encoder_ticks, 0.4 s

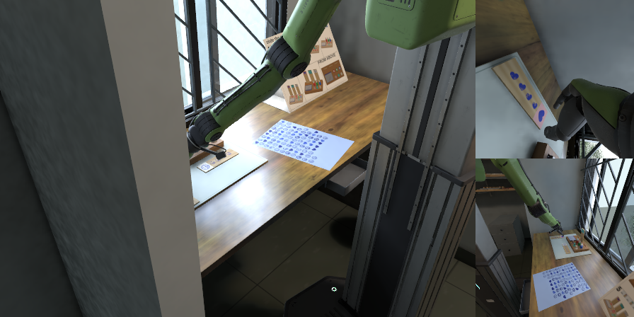R joints -4 28 54 -7 -12, 404 -494 796, 13 -56 -82, 98 22 0, 26, tips 15 18 124, 15 75 125, 7 44 74, -10 40 66. Torso joints 905. Base. Camera 777 476 1552, -45 -69 -57, -83 56 -2
2006,2366,2658,1973,1915,26,15,18,124,15,75,125,7,44,74,-10,40,66,905,0,0,2048

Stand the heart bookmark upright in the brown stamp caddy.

2037,2354,2578,2034,1894,26,15,19,124,15,75,125,7,44,74,-10,40,66,905,0,0,2048
